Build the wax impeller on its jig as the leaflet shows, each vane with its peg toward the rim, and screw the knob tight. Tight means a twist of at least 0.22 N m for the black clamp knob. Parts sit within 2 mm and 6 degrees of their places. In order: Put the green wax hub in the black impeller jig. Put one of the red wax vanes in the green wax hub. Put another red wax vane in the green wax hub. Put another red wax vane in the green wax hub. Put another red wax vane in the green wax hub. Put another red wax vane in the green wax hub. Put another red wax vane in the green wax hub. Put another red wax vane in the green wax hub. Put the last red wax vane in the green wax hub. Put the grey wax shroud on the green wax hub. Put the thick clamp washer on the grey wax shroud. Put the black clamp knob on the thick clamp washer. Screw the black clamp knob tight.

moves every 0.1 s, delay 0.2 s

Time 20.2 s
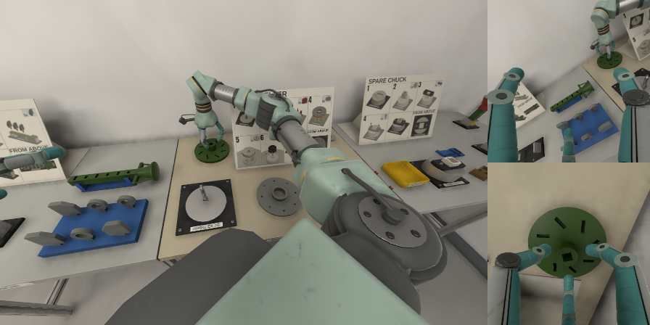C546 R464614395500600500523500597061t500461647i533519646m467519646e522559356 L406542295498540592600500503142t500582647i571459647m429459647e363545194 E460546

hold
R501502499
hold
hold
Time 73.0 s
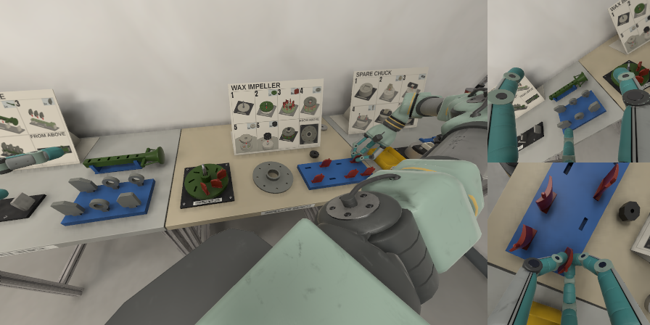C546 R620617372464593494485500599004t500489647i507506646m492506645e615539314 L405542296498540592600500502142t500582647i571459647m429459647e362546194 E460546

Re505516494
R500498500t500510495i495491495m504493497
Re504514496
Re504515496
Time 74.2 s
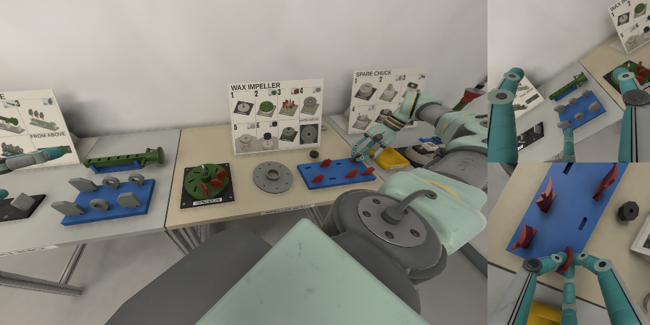C546 R620618371464593494485500599004t500489647i507505646m492506645e619552309 L405542296498540592600500503142t500582647i571459647m429459647e362546194 E460546

R486457498502495498500
R465459496504487497500
R443468494505479495500m502493497
R425480493507472494500
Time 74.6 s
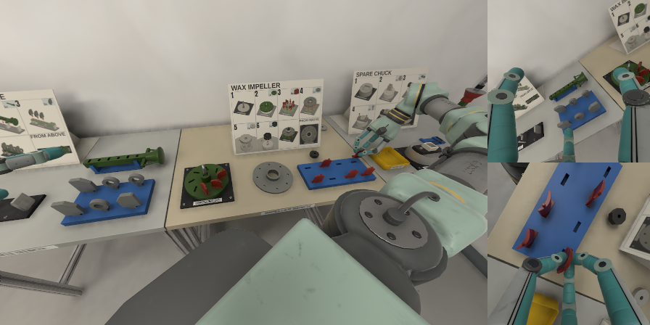C546 R619611372465593495483499599004t500489647i507505646m492505645e620551307 L405542296498540592600500503142t500582647i571459647m429459647e362546194 E460546

R415489492507469493500e498502505
R412495491507467494500e494504512
R410497491506466494500e488504523
R410498491505466494500e482504533
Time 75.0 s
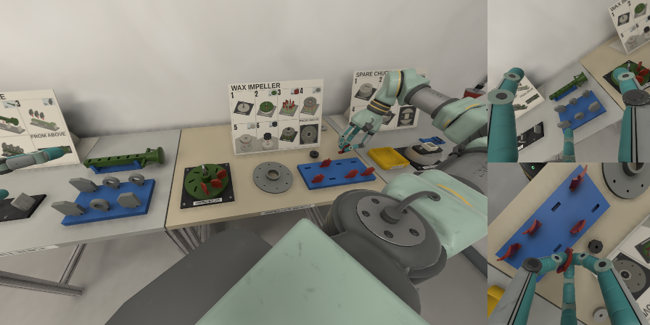C546 R597603370474596492456495590004t500489647i507505646m492505645e621549305 L405542296498540592600500503142t500582647i571459647m429459647e362546194 E460546

R410498490504466494500
R410498491504466495500
R410498491503465495500
R410498490502465495500
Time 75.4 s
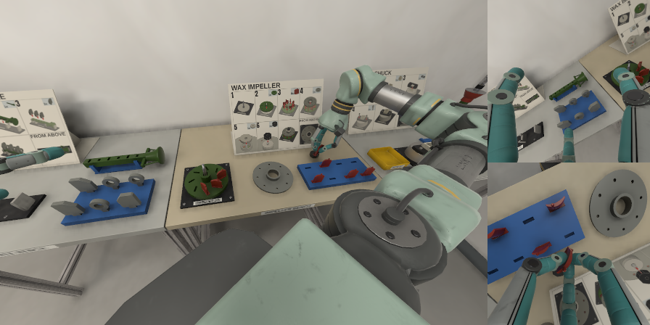C546 R570603368484598489427495568004t500489647i507505646m492505645e617550313 L405542296498540592600500503142t500582647i571459647m429459647e362546194 E460546

R410498491501465495500
R410498491500466495500
R410498491499465495500e427505559
R410498491498465496500e419502555
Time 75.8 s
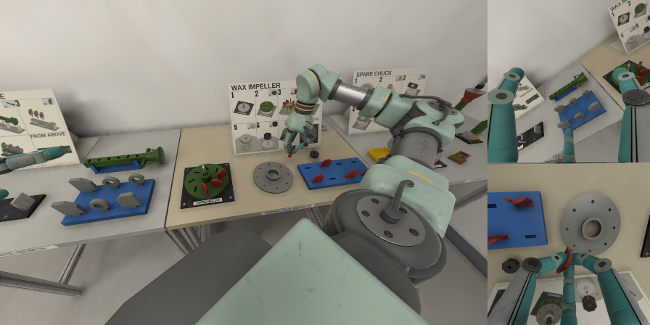C546 R543603367494599487407499537004t500489647i507505646m492505645e604552330 L405542296497540592600500503142t500582647i571459647m429459647e363546194 E460546

R410498491497465496500e413498550
R410498490497466496500
R410498490496466496500t500513494i497491497m502493498
R410497490495466496500
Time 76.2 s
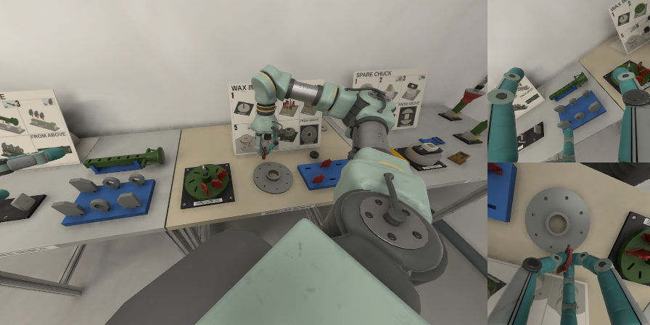C546 R516603365504599484400504501004t500489647i507505646m492505645e582553347 L405543296497540592600500503142t500582647i571459647m429459647e363546194 E460546

R410498491494466497500
R411498491493466497500
R414500491493467497500
R424507492493471497500
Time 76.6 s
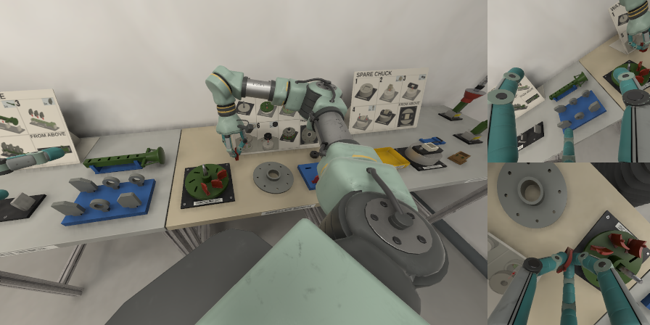C546 R489603362514597481406507466004t500489647i507505646m492505645e553551357 L405542295497540592600500503142t500582647i571459647m429459647e363546194 E460546

R438514493495476498500
R460520495497485499500
R479521497498492500500
R493515499
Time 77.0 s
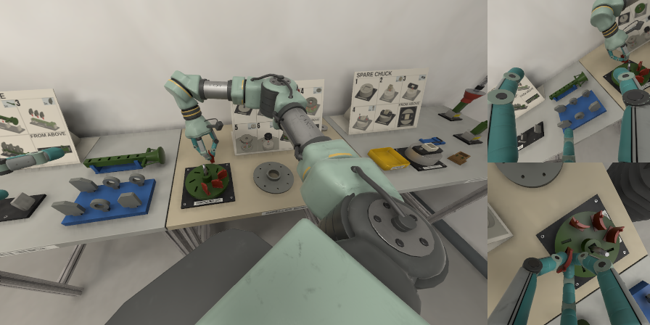C546 R467605361523595480421506439004t500489647i507505646m492505645e524548357 L406542295498540592600500503142t500582647i571459647m429459647e364546194 E460546

R499508500500499501500
hold
hold
hold
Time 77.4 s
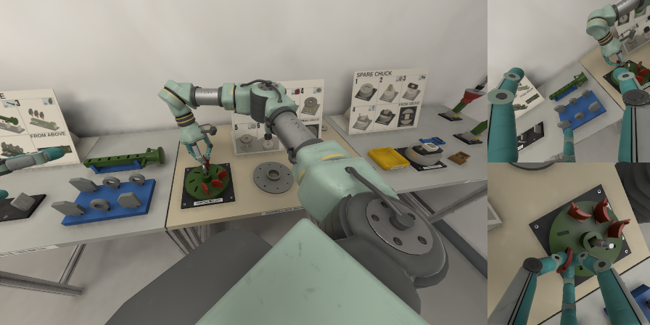C546 R463610360524595479424505435004t500489647i507505646m492505645e517550355 L406542295498540592600500503142t500582647i571459647m429459647e363546194 E460546

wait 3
R502499500
hold
hold
R502499499
hold
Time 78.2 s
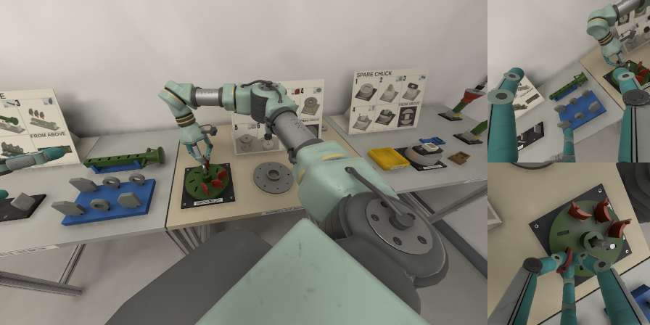C546 R463610361524595480424505435004t500489647i507505646m492505646e517551355 L406542295498540592600500503142t500582647i571459647m429459647e363546194 E460546

hold
hold
hold
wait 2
R501502499501498500500
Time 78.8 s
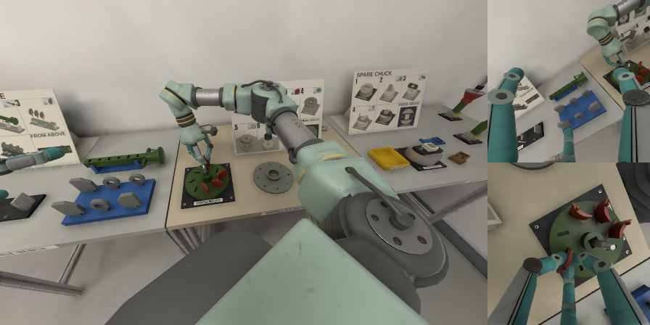C546 R463610361524595480424505435004t500489647i507505646m492505646e518551355 L406542295498540592600500503142t500582647i571459647m429459647e363546194 E460546

R501506498501497500500
R501508497
R501507498501498500500
R501506499
R501506499
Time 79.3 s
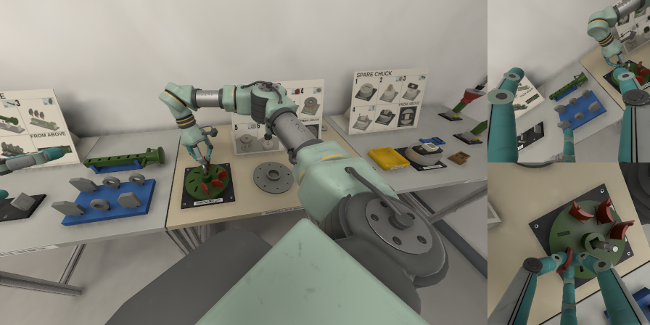C546 R463612360524595481425506434004t500489647i507505646m491505646e517551355 L406542295498540592600500503142t500582647i571459647m429459647e363546194 E460546

R501507499
R501507499
R501506499
hold
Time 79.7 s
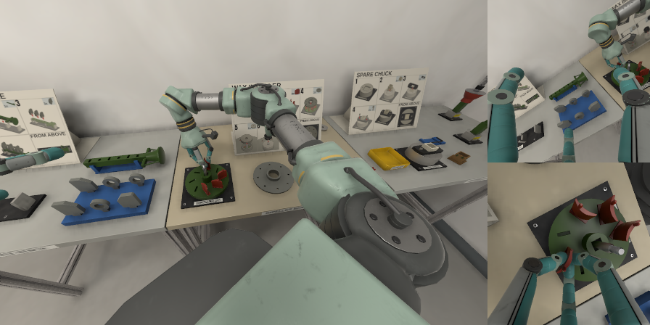C546 R463614360524595482426506433004t500489647i507505646m491505646e517553355 L406542295498540592600500503142t500582647i571459647m429459647e363546194 E460546

hold
hold
Rt500510495i497495497m502495498
Rt500503498i499498499m501498499
Rt500499500i501500500m499500500
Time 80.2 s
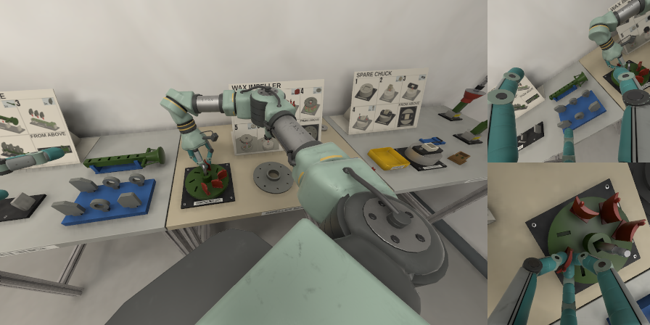C546 R463616360524595482426506433004t500489647i507505646m491505645e517554355 L406542295498540592600500503142t500582647i571459647m429459647e363546194 E460546

R501498499t500498500i502501500m498501500
R501491500t500497500i503501500m497502500
R502482500t500496499i504502500m496502500
R504465500501501500500t500494499i507503500m493503500
R511453499501504500500t500496500i506503501m495502501
R531451501504514501500t500498500m497502501
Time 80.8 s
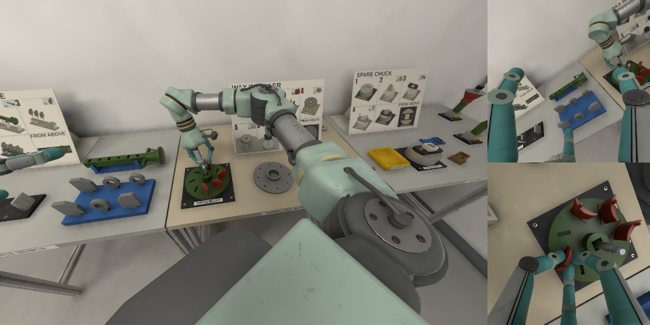C546 R463613360524595482426506433013t500484647i511507646m488507645e517553355 L406542295498540592600500503142t500582647i571459647m429459647e363546194 E460546

R554459502507526503500
R576474504509536504500
R588488505509542505500i501500500m499500500
R594497505508545506500
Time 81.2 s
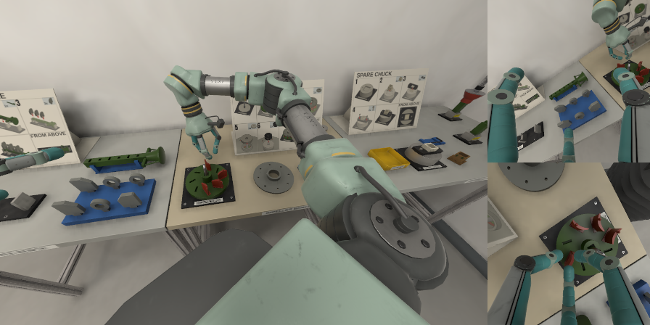C546 R473600361520596483417508445021t500481647i516510647m484509646e526545357 L406542295498540592600500502142t500582647i571459647m429459647e364546194 E460546

R595502505507546506500
R595503504505547506500
R594503504504547506500
R594503504502547507500
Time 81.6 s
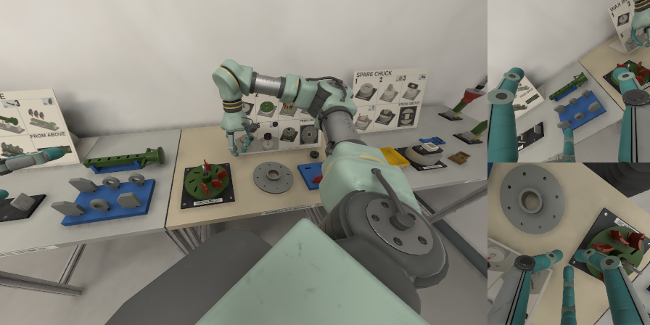C546 R499599362507599485401505489022t500481647i516510647m484509646e558550356 L405542295498540592600500502142t500582647i571459647m429459647e363546194 E460546

R595503504501547507500
R595503504499547507500
R595502504498547507500
R594502504496547508500
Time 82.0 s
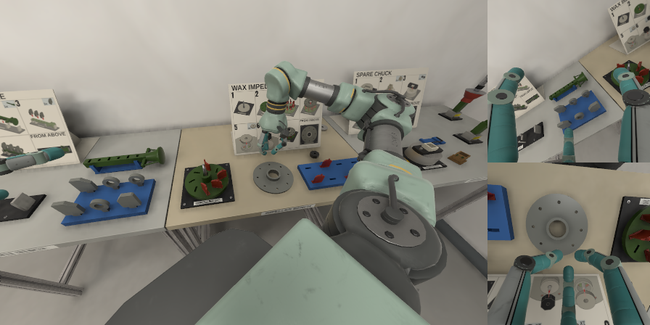C546 R524600363494599488405499532022t500481647i516510647m484509646e590553342 L405542295498540592600500502142t500582647i571459647m429459647e363546194 E460546

R594502504495547508500e556488431
R594503504493546509500
R593504504492545509500
R586506503491541508500
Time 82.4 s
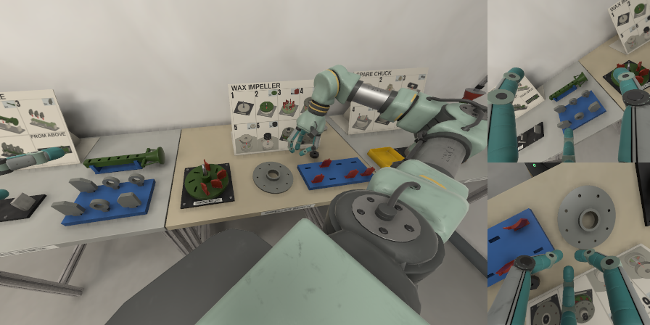C546 R552601365481598490432494573022t500481647i516510647m483509646e612550321 L405542296498540592600500502142t500582647i571459647m429459647e363546194 E460546

R575508503491536507500
R553513501494525505500e510504480
R532516500496515503500
R514513499
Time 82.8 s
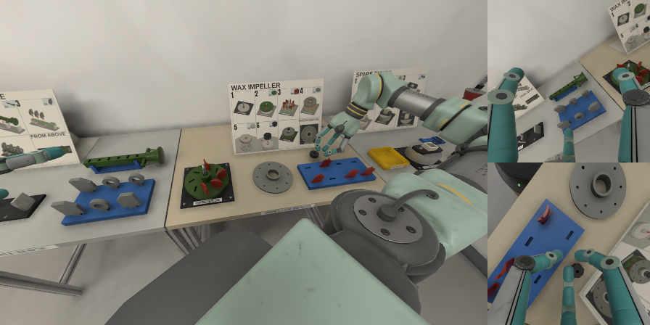C546 R580603367467594493476498597022t500481647i516510647m483509646e621548305 L405542296498540592600500502142t500582647i571459647m429459647e362546194 E460546

R505508499
hold
hold
hold
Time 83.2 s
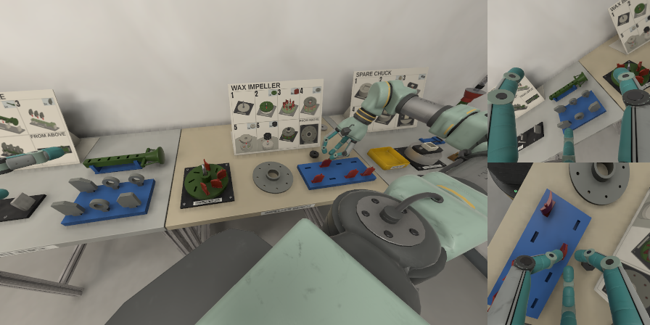C546 R586608367465593494484500599022t500481647i516510647m483509646e622549302 L405542296498540592600500502142t500582647i571459647m429459647e362546194 E460546

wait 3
R499498498
hold
R499498498
hold
hold
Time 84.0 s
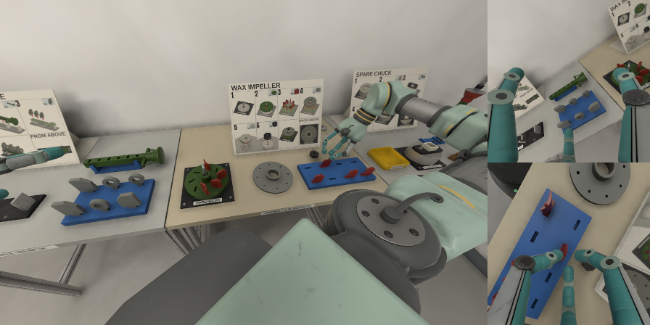C546 R586608367465593494484500599022t500481647i516510647m483509646e622549302 L405542296498540592600500503142t500582647i571459647m429459647e362546194 E460546

R499503498
R499509498500501500500
R499517498
R499523498
R499523498
R499520498
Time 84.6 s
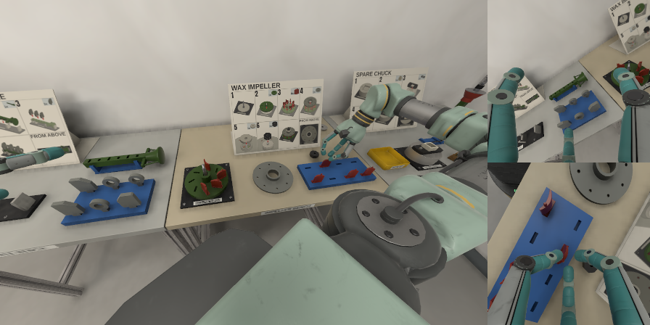C546 R585610366465593494485500599022t500481647i516510647m483509646e622550302 L405542296498540592600500503142t500582647i571459647m429459647e362546194 E460546

hold
R500506499
hold
R500500499501500500500
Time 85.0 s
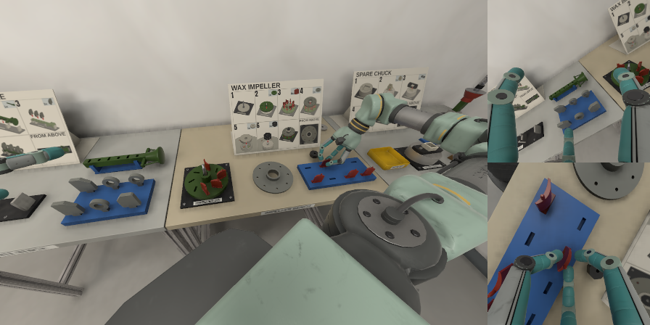C546 R585617366465593494485500599022t500481647i516510647m483509646e622551302 L405542296498540592600500503142t500582647i571459647m429459647e362546194 E460546

hold
hold
hold
Rt500505500i497498500m503499500
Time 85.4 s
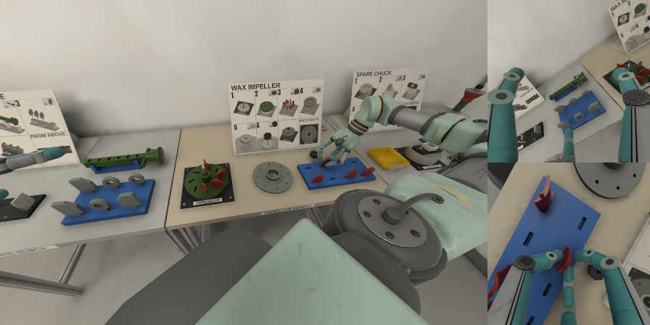C546 R585618366465593495485500599022t500481647i516510647m483509646e622551302 L405542296498540592600500503142t500582647i571459647m429459647e362546194 E460546

Rt500506500i496497500m504498500
Rt500506500i496497500
Rt500506500i495497500m504498500
Rt500506500i495498500m504498500
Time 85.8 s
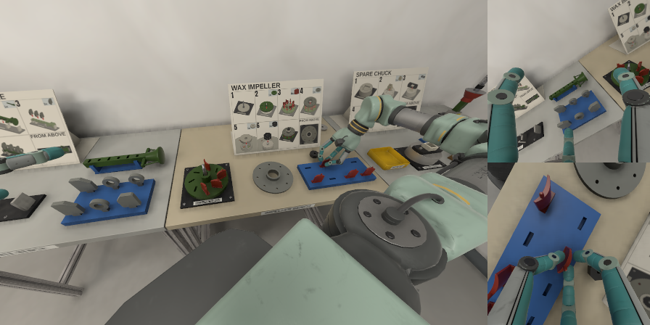C546 R585618366465593495485500599015t500485647i514508647m486508646e622551302 L405542296498540592600500503142t500582647i571459647m429459647e362546194 E460546

Rt500504500i495497500
Rt500503498i497498498m501499499
Rt500506497i494495496m505496497
Rt500509495i491493493m509494494
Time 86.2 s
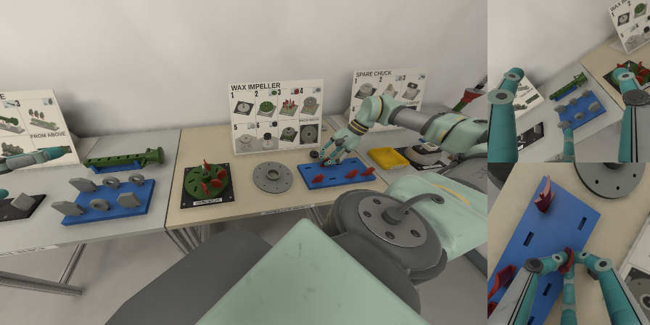C546 R585618366465593495485500599008t500489648i511507648m489507647e622551302 L405542296498540592600500503142t500582647i571459647m429459647e362546194 E460546

Rt500510495i490492493m510493494
R500497499
R500490499m506494496
R498482499500499500500i492493495
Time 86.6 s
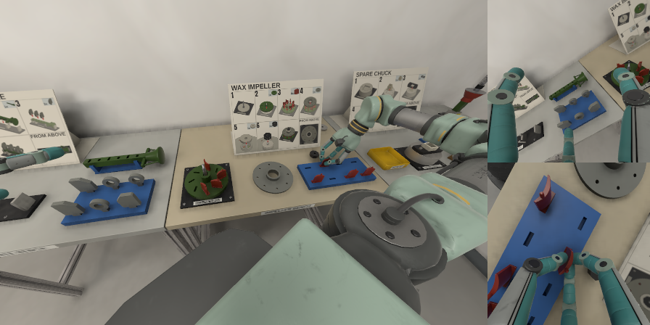C546 R585618366465593495485500599005t500490647i508506646m492506645e622551302 L405542296498540592600500503142t500582647i571459647m429459647e362546194 E460546

R490470498501495500500
R477462497503489499500
R454467495504479497500i493492495m504493497e492496517
R433477493506471496500e485502531
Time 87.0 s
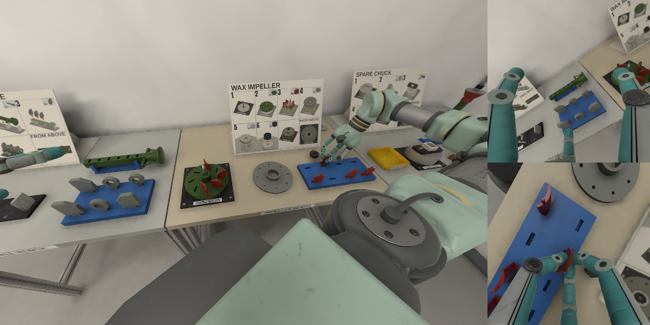C546 R585614366465593495484500599004t500490647i508506646m492506645e622550302 L405542296498540592600500503142t500582647i571459647m429459647e362546194 E460546

R417487492505466495500
R410491492505465495500
R407494491503465496500i494491495
R407494491502467496500
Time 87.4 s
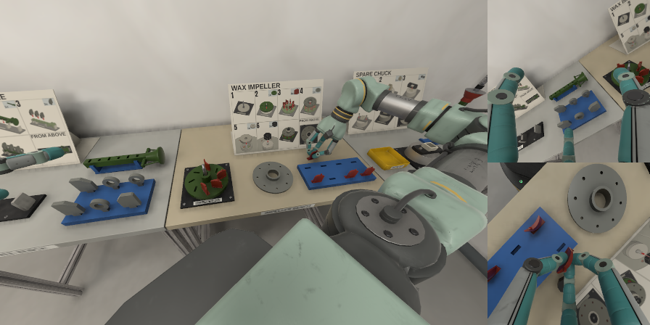C546 R565606365471595490456496590004t500490647i508506646m492506645e619550309 L405542296497540592600500503142t500582647i571459647m429459647e362546194 E460546

R406494490501468497500
R406494490500469497500
R406495490499470497500
R406495490499471497500
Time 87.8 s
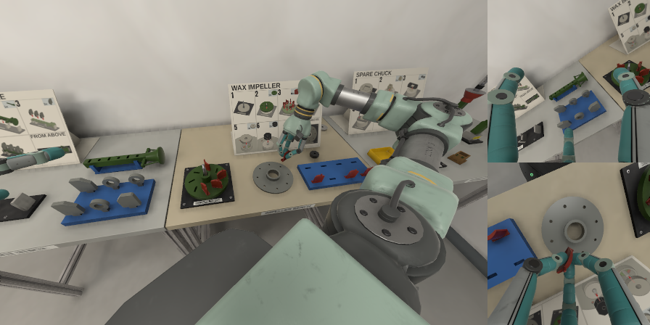C546 R541605363479597484430497572004t500489647i508506646m492506645e606552327 L405542296497540592600500503142t500582647i571459647m429459647e363546194 E460546

R407495490498473497500t500511494i495491496m503493497e410504553
R407494490497474498500e404498546
R407494490497474498500
R409495491496474498500
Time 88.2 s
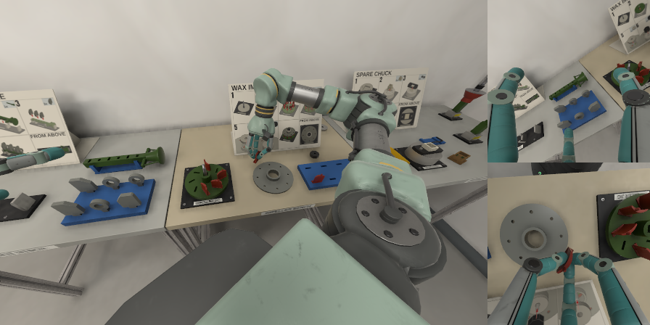C546 R513604361488597478412500547004t500489647i508506646m492506645e583555346 L405542296497540592600500503142t500582647i571459647m429459647e363546194 E460546

R417502491496476499500
R430510492496479500500
R453517494498485500500i496491496m502493498
R474520496
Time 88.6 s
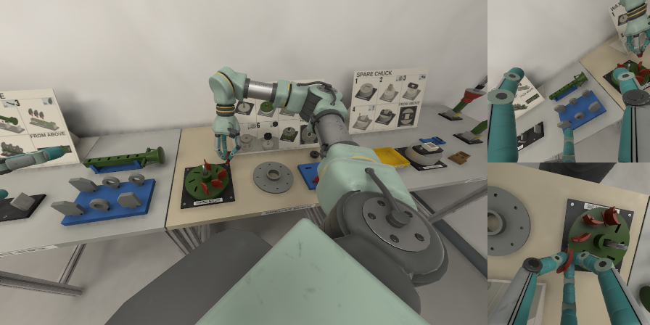C546 R482603359498596470402504518004t500489647i508505646m492506645e554553357 L405542295497540592600500503142t500582647i571459647m429459647e363546194 E460546

R490516498
R498510499500499501500
hold
hold
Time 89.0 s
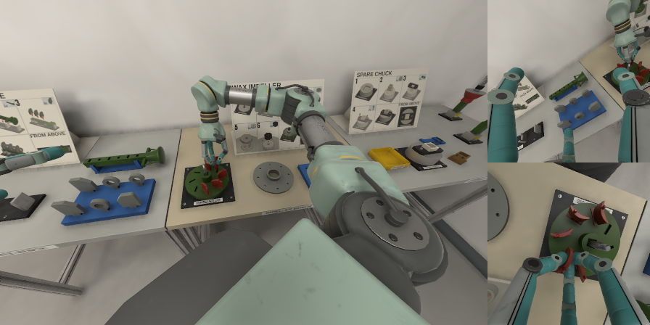C546 R474608358502595469400505508004t500489647i508505646m492505645e541555358 L406542295498540592600500503142t500582647i571459647m429459647e363546194 E460546

hold
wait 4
R502499500
hold
hold
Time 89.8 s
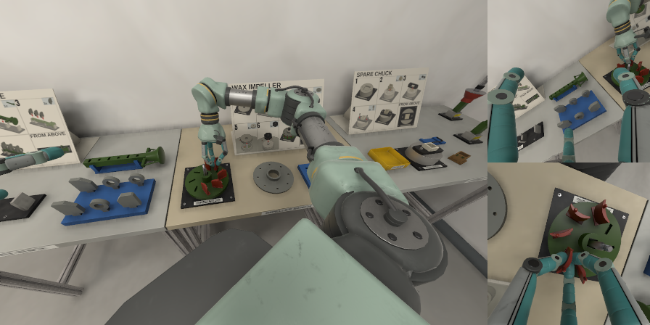C546 R473610358501595469400504508004t500489647i508505646m492505645e541556358 L405542295498540592600500503142t500582647i571459647m429459647e363546194 E460546

R501498499
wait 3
Rt500513493m501493497
hold
hold
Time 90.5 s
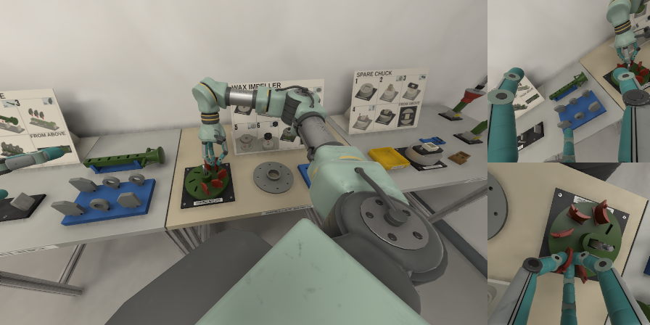C546 R474610358501595469400504508004t500489647i508505646m492505645e541556358 L406542295498540592600500503142t500582647i571459647m429459647e363546194 E460546

R500503499501498499500
R500507499502496498500
R500509499502496498500
R500508499
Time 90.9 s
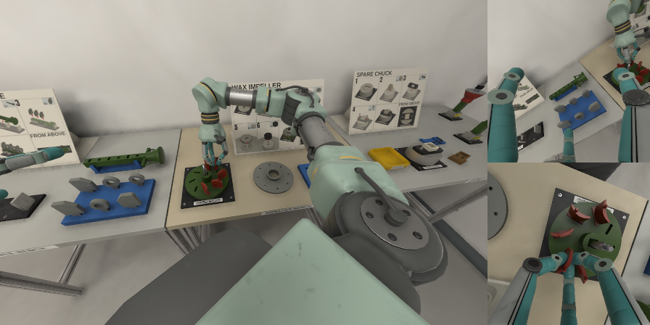C546 R474610358501595469400504508005t500489647i508505646m491505645e541556358 L406542295498540592600500503142t500582647i571459647m429459647e363546194 E460546

R500507500
R501507500
R501507500
R501507499
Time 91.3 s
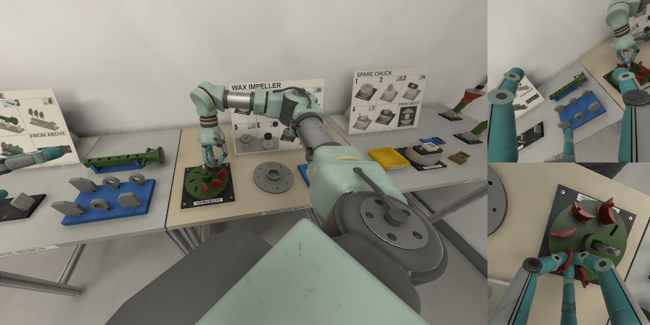C546 R473612358504595471400506505005t500489647i508505646m491505645e539557358 L406542295498540592600500503142t500582647i571459647m429459647e363546194 E460546

R501505499
hold
hold
hold
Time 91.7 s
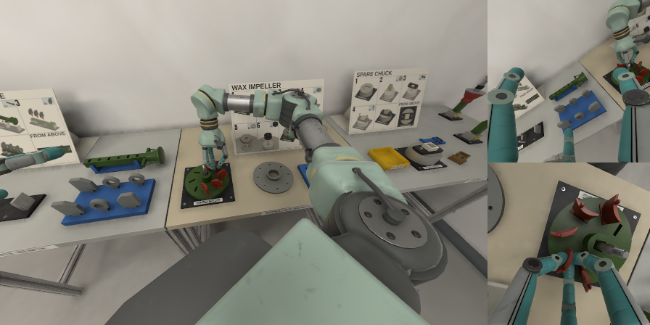C546 R473615358504596471400506504005t500489647i508505646m491505645e539558358 L406542295498540592600500503142t500582647i571459647m429459647e363546194 E460546

Rt500506497i498496498m501497499
R500501499t500499500i499500500m500499500
R500500499t500499500i501501500m499501500
R501499499t500498500i503501500m497501500
R501492499t500497499i504502500m496502500
R501484499t500493499i506503500m493503500
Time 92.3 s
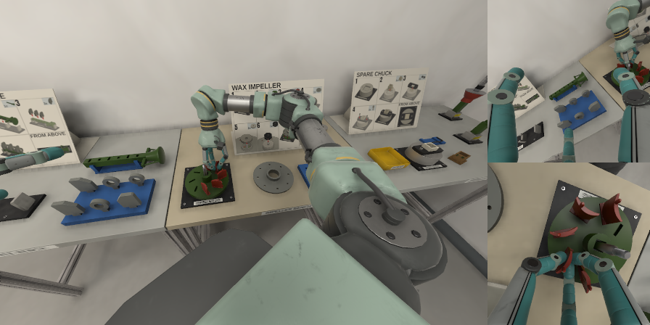C546 R473615358504596471400506504006t500487647i508506646m491506645e539558358 L405542295498540592600500503142t500582647i571459647m429459647e363546194 E460546

R503470499t500495499i506502500m494503501
R510460498501502500500t500497500i504502501m497502502
R529460496502508501500
R550467493504514503500m500500501
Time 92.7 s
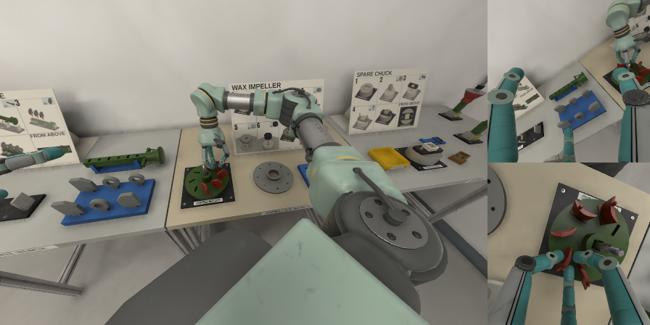C546 R474612358504596471400506504019t500481646i514509646m485509645e539556358 L406542295498540592600500503142t500582647i571459647m429459647e363546194 E460546

R569480491504517505500i501500500
R580490490505518506500
R585497490504518507500
R586499490504519507500
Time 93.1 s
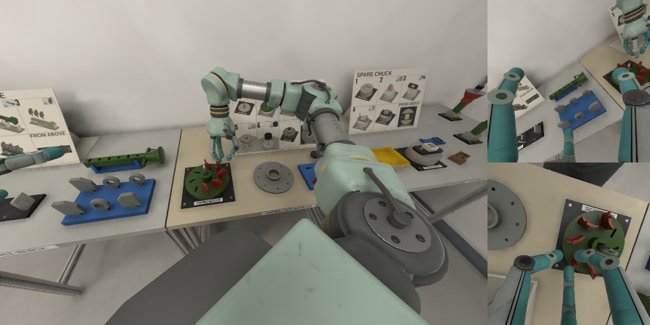C546 R485602357499597474401503515022t500481647i516510647m484509647e554552357 L406542295498540592600500502142t500582647i571459647m429459647e363546194 E460546

R586500489503521507500
R586501489502523507500
R586501488500526506500
R586501489499528506500
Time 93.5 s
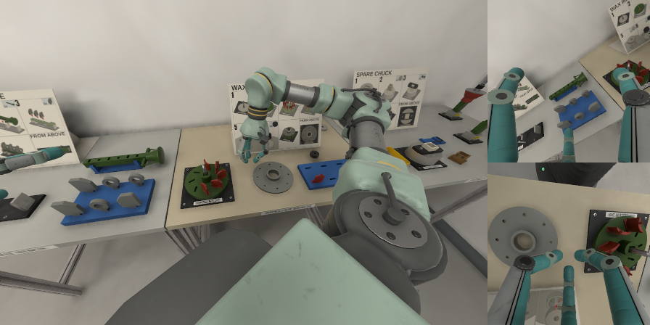C546 R506601354488597479405495532022t500481647i516509646m484509647e584554346 L405542295498540592600500502142t500582647i571459647m429459647e363546194 E460546

R586500489498531506500
R586500489496534506500e562486415
R585501489492543506500e552491414
R581501489489550505500e542496417
